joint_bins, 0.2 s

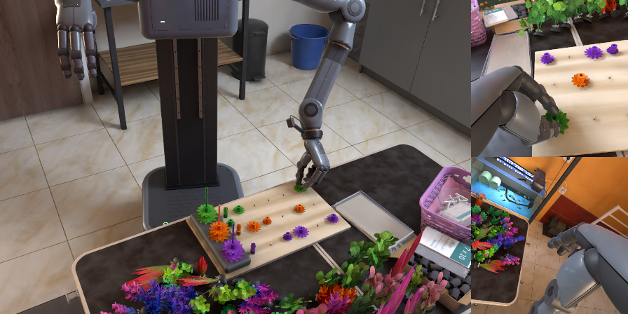R joints 68 98 -44 117 -92 74 -139, 500 -234 515, 0 0 -100, 100 0 0, 96, tips 17 -13 122, 29 106 123, 6 107 125, -18 107 121. L joints -7 73 -58 105 -28 -28 149, 391 311 33, 16 -44 -89, -81 -57 13, 0, tips 16 -34 124, 24 -57 125, 6 -44 73, -13 -40 65. Torso joints 594. Camera 1417 -81 929, -79 14 -60, 15 99 3

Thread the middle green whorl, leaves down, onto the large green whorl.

128 128 128 128 128 128 128 255 128 128 128 128 128 128 128 128 128 128 128 128 128 131 128 131 130 127 128 0 128 128 128 128 128 128 128 128 127 128 128 127 128
